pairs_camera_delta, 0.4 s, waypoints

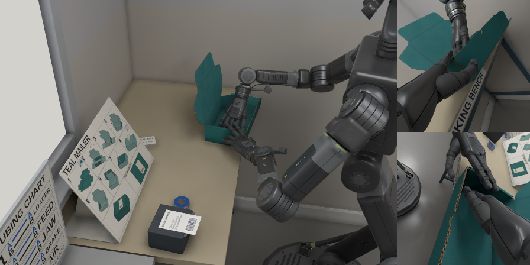R 170 -19 1848, 6 74 67, -49 61 -62, 25, tips 55 104 74, 27 141 100, 4 147 109, -18 145 98, -40 122 85. L 154 80 1741, -28 43 86, 34 88 -32, 65, tips 74 -77 85, 31 -154 81, 4 -161 92, -14 -112 121, -32 -103 103. Base. Camera 1901, 1 -81 -59

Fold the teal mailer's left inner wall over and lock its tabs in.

R: position x=-2 y=+4 z=-3 rotation rx=+0.1 ry=-0.3 rz=-0.5 grip=+9 thumb thumb_x=+1 thumb_y=+0 thumb_z=+0 index index_x=+1 index_y=+6 index_z=-10 middle middle_x=+1 middle_y=+14 middle_z=-17 ring ring_x=+0 ring_y=-1 ring_z=+1 | L: position x=+4 y=+22 z=+11 rotation rx=-4.0 ry=+0.7 rz=+0.0 grip=-12 thumb thumb_x=+0 thumb_y=+3 thumb_z=-1 index index_x=+4 index_y=+9 index_z=+15 middle middle_x=+1 middle_y=+6 middle_z=+9 ring ring_x=+1 ring_y=-9 ring_z=-6 little little_x=+0 little_y=+0 little_z=+0 | base forward=+0 left=+0 turn_left=+0.0
